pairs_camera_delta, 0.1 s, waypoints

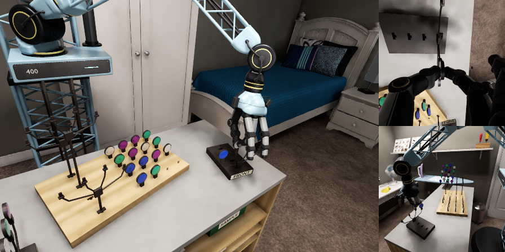R 172 49 760, -16 92 35, 44 39 -81, 0, tips 0 -12 174, 30 94 177, 0 10 177, -30 95 176. Base. Camera 573, 9 -86 -51

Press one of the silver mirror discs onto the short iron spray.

position x=+1 y=-4 z=-2 rotation rx=+0.3 ry=-0.2 rz=+0.3 thumb thumb_x=+0 thumb_y=+25 thumb_z=-14 index index_x=+0 index_y=+0 index_z=+0 middle middle_x=+0 middle_y=-41 middle_z=-26 ring ring_x=+0 ring_y=+0 ring_z=+0 | base forward=+0 left=+0 turn_left=+0.0
